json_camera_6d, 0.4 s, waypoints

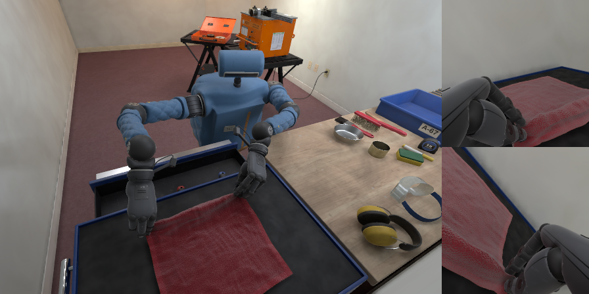R -204 223 582, -22 88 43, 32 48 -82, 1, tips 15 32 124, 24 50 125, 6 50 126, -13 42 57. L 55 141 689, -53 82 21, -27 -39 88, 0, tips 17 -38 125, 24 -54 126, 6 -54 125, -14 -42 56. Camera 715, 3 -77 -64
{"right": {"position": [-0.204, 0.223, 0.582], "rotation": [0.921, 0.036, 0.387, 0.324, 0.480, -0.815], "gripper": 0.001, "thumb": [0.015, 0.032, 0.124], "index": [0.024, 0.050, 0.125], "middle": [0.006, 0.050, 0.126], "ring": [-0.013, 0.042, 0.057]}, "left": {"position": [0.055, 0.141, 0.689], "rotation": [-0.803, -0.409, -0.433, -0.272, -0.395, 0.878], "gripper": 0.000, "thumb": [0.017, -0.038, 0.125], "index": [0.024, -0.054, 0.126], "middle": [0.006, -0.054, 0.125], "ring": [-0.014, -0.042, 0.056]}}

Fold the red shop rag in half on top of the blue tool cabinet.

{"right": {"position": [-0.203, 0.216, 0.575], "rotation": [0.928, 0.046, 0.370, 0.306, 0.474, -0.826], "gripper": 0.000, "thumb": [0.019, 0.057, 0.115], "index": [0.023, 0.038, 0.119], "middle": [0.006, 0.038, 0.119], "ring": [-0.013, 0.042, 0.057]}, "left": {"position": [0.057, 0.133, 0.684], "rotation": [-0.806, -0.420, -0.418, -0.255, -0.390, 0.885], "gripper": 0.000, "thumb": [0.020, -0.063, 0.115], "index": [0.023, -0.039, 0.120], "middle": [0.006, -0.043, 0.120], "ring": [-0.013, -0.043, 0.056]}}
